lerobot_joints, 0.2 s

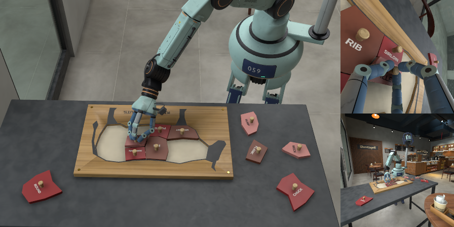R joints 35 50 86 -65 -32 105, 643 -341 47, 81 -4 -58, 25 -87 41, 12, tips 0 -15 146, 9 5 144, -15 8 146. Torso joints 265. Base. Camera 1480 77 1194, -64 -22 -74, -33 95 0
{"j1.pos": 34.9, "j2.pos": 50.5, "j3.pos": 85.8, "j4.pos": -64.7, "j5.pos": -31.8, "j6.pos": 104.6, "grip.pos": 8, "thumb_x.pos": 0.0, "thumb_y.pos": -15.0, "thumb_z.pos": 146.3, "index_x.pos": 8.7, "index_y.pos": 5.4, "index_z.pos": 143.6, "middle_x.pos": -14.9, "middle_y.pos": 7.5, "middle_z.pos": 146.3, "t1.pos": 265.2, "forward.pos": 0.0, "left.pos": 0.0, "turn_left.pos": 0.0}

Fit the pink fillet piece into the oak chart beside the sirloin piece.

{"j1.pos": 34.9, "j2.pos": 50.9, "j3.pos": 85.7, "j4.pos": -64.1, "j5.pos": -32.0, "j6.pos": 103.9, "grip.pos": 0, "thumb_x.pos": 0.0, "thumb_y.pos": -8.6, "thumb_z.pos": 144.2, "index_x.pos": 8.2, "index_y.pos": 4.7, "index_z.pos": 143.3, "middle_x.pos": -9.1, "middle_y.pos": -0.6, "middle_z.pos": 142.3, "t1.pos": 265.2, "forward.pos": 0.1, "left.pos": -0.2, "turn_left.pos": 0.0}
